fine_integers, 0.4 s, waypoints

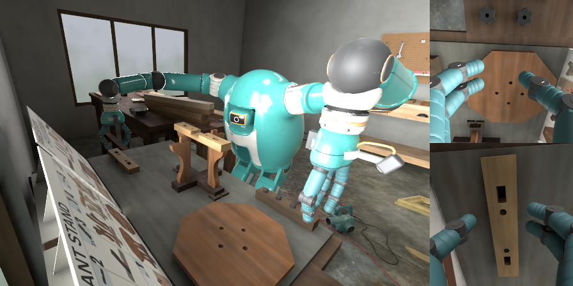R 609 -287 888, 0 1 -100, -100 1 0, 57, tips 0 -38 145, 12 37 146, -12 36 147. L 523 526 1015, 1 -1 -100, 100 0 1, 39, tips 0 28 145, 12 -28 147, -12 -28 146. Base. Camera 870 629 1248, -63 -69 -36, -75 66 5
60921,-28670,88778,-22111,22238,116,5713,0,-3785,14537,1151,3677,14608,-1151,3599,14653,52306,52579,101509,22181,22079,-62,3898,0,2841,14512,1152,-2756,14682,-1151,-2779,14619,0,0,0

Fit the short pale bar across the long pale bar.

60771,-28639,84058,-22589,21889,-82,5694,0,-3699,14565,1152,3712,14612,-1152,3680,14657,52305,52576,101546,22179,22075,-56,3869,0,2865,14459,1152,-2745,14688,-1152,-2790,14612,9,6,2
